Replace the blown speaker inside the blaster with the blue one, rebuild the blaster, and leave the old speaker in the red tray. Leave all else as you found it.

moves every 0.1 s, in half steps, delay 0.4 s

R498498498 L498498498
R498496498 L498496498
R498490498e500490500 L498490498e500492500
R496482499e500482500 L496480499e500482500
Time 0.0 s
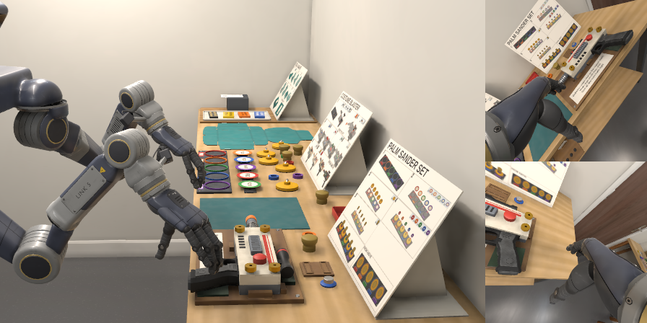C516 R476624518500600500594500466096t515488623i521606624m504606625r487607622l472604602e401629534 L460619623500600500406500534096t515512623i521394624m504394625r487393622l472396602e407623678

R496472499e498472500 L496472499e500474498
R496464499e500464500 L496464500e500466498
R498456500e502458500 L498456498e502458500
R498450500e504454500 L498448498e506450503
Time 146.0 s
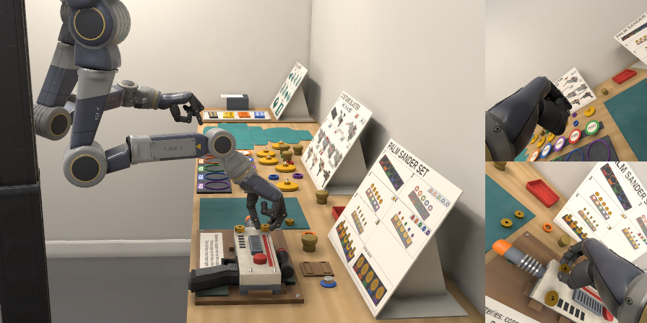C516 R515638599499600499596501527015t516532624i523562625m505563625r491540559l479540553e417592572 L469600712564576503424564496000t521456580i517452624m506456574r490460566l478461559e373587651

R500498500502386500500i499499499r499501499
R500498500502380500500t497508498r500502499
R500498502500380502500t498511497e624474464
R500498502500380502500t498517494i500496499m499492496r500501500
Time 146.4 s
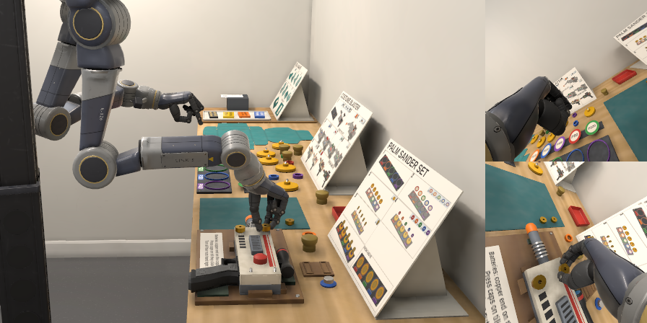C516 R515638599500600499559501581016t516531624i524562625m507563625r490541557l478541552e430593570 L469599712564576503424564496000t521456580i517452624m506456574r490460566l478461559e373587651

R500498500502398502500t499520493m499492496
R500496502502444502500i500495499m499491496
Rt498518494
Rm500490496
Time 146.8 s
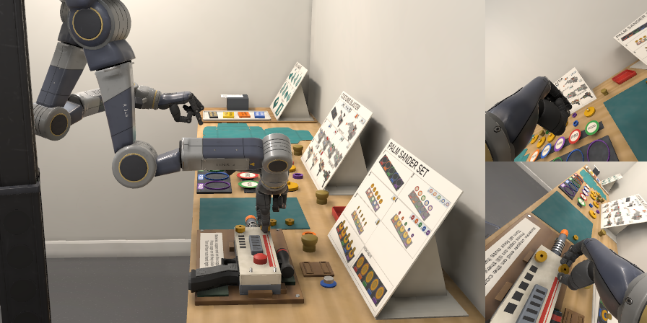C516 R515638598501600499464501593017t516531624i523562624m506563625r490543556l478542551e454588563 L469599712564576503424564496000t521456580i517452624m506456574r490460566l478461559e373587651

hold
R498498504500518500500t499511497i499497499m500494498
R498500504500564500500t500502500i500499500m500499500
R498500504500604500500t500499500i500502500m499501500
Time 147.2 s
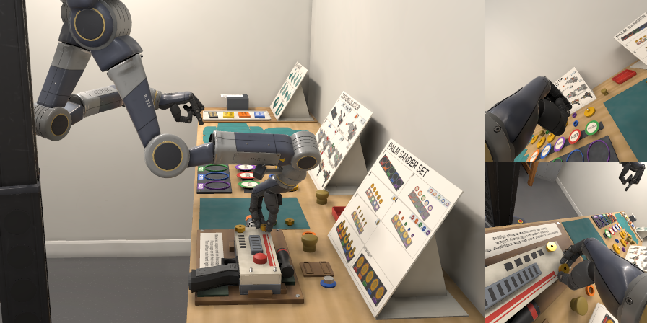C516 R516638598500600500442500581016t516532624i524561625m506563625r490543556l478542551e461585563 L469599712564576503424564496000t521456580i517452624m506456574r490460566l478461559e372587650

R498500502500618500500t500498500i500503500m499503500
R498500500500620500500t500497499i500504500m500504499
R498500500500622500500t501496500i500506501m500505500r500499501l500499501
R498498500500616500500t501495499r500500503l500498504
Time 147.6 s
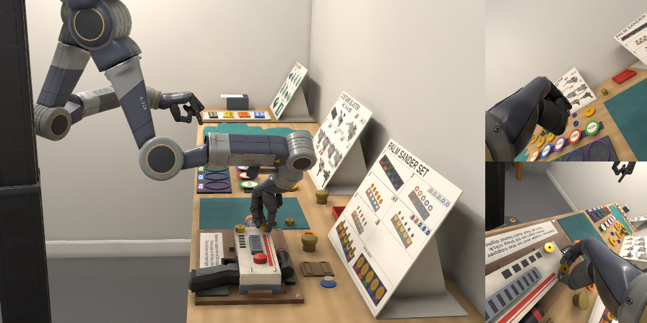C516 R516638599500600500470500595017t516530625i524562625m506564625r490543556l478542551e450590564 L469599712564577503424564496000t521456580i517452624m506456574r490460566l478461559e372587650

R498498500500602500500t500497500r500499504l500499503
R498498500500590498500m501501500r500499503l501499505
R498498500500586498500i500501500r500497504l501499504
R498498502500582500500r500498504l501499504
